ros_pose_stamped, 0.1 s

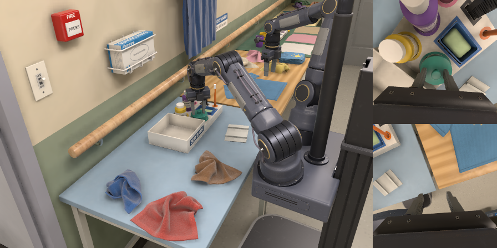R 314 -410 222, 0 0 -100, -17 -99 0, 58. L 554 -114 78, 0 0 -100, -70 -71 0, 41. Base. Camera -179 1089 830, 48 -72 -50, -84 -54 -4
right_pose: {position: {x: 0.3142, y: -0.4096, z: 0.2224}, orientation: {x: 0.996, y: -0.086, z: -0.001, w: 0.000}}
right_gripper: {position: 0.0576}
left_pose: {position: {x: 0.5545, y: -0.1141, z: 0.0785}, orientation: {x: -0.925, y: 0.381, z: 0.000, w: 0.000}}
left_gripper: {position: 0.0414}
base: {forward: 0.0000, left: 0.0000, turn_left: 0.000}

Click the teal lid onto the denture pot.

right_pose: {position: {x: 0.3141, y: -0.4097, z: 0.2225}, orientation: {x: 0.996, y: -0.086, z: -0.001, w: 0.000}}
left_pose: {position: {x: 0.5540, y: -0.1142, z: 0.0776}, orientation: {x: -0.925, y: 0.381, z: 0.000, w: 0.000}}
left_gripper: {position: 0.0418}
base: {forward: 0.0000, left: -0.0001, turn_left: 0.000}
